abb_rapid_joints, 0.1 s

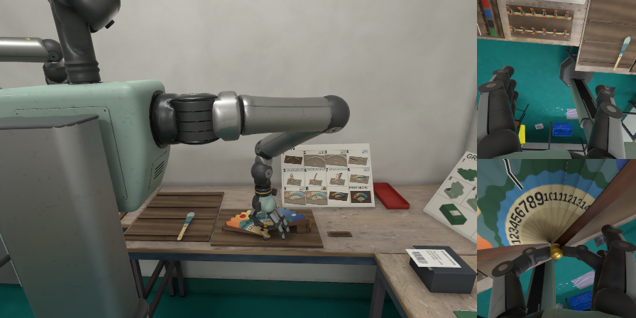R joints 87 73 -122 119 -62 -18 -112, 347 -386 45, -2 -5 -100, -42 -91 5, 13, tips 0 -17 128, 23 78 145, 0 14 130, -23 77 145. L joints 161 55 -143 119 -84 35 -132, 418 359 416, -1 0 -100, 0 -100 0, 126, tips 0 76 145, 23 -74 147, 0 -74 147, -23 -74 147. Torso joints 821. Base. Camera -510 -392 632, 94 11 -33, 10 -99 -5
T_ROB_R: MoveAbsJ [86.8,72.6,-121.9,119.2,-61.9,-18.4,-112.3], vmax, fine, tool0;
T_ROB_R: g_MoveTo 13.4;
T_ROB_R: Set_thumb [0.0,-16.7,127.9];
T_ROB_R: Set_index [23.0,77.5,145.2];
T_ROB_R: Set_middle [0.0,14.3,130.1];
T_ROB_R: Set_ring [-23.0,77.5,145.2];
T_ROB_L: MoveAbsJ [160.9,54.7,-143.1,118.9,-83.8,35.5,-132.0], vmax, fine, tool0;
T_ROB_L: g_MoveTo 126.1;
T_ROB_L: Set_thumb [0.0,75.7,144.9];
T_ROB_L: Set_index [23.0,-74.1,146.5];
T_ROB_L: Set_middle [0.0,-74.1,146.5];
T_ROB_L: Set_ring [-23.0,-74.1,146.5];
Set_torso [821.1];
Set_base [0.0,0.0,0.0];

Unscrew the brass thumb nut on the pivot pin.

T_ROB_R: MoveAbsJ [86.7,73.0,-121.9,119.7,-61.6,-19.2,-124.2], vmax, fine, tool0;
T_ROB_R: g_MoveTo 0.1;
T_ROB_R: Set_thumb [0.0,-11.5,125.3];
T_ROB_R: Set_index [23.0,78.3,144.8];
T_ROB_R: Set_middle [0.0,5.6,125.0];
T_ROB_R: Set_ring [-23.0,78.2,144.8];
Set_base [0.1,0.0,0.0];
